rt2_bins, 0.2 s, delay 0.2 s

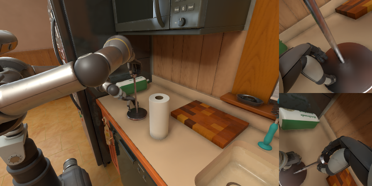R 668 -48 1198, 0 0 -100, 87 49 0, 25, tips 13 21 104, 18 59 105, 3 60 105, -10 54 102, -23 55 92. L 668 -11 936, 8 -22 -97, -99 -9 -7, 46, tips 12 -10 105, 18 -68 106, 3 -69 105, -10 -69 102, -23 -71 91. Camera 294 -716 1440, 47 77 -43, 84 -54 -6

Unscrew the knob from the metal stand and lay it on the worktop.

0 128 128 128 128 128 128 222 128 128 128 128 128 128 128 128 128 128 128 128 128 128 128 127 128 129 128 128 128 108 129 128 128 128 128 128 128 128 128 128 128 128 128 128 128
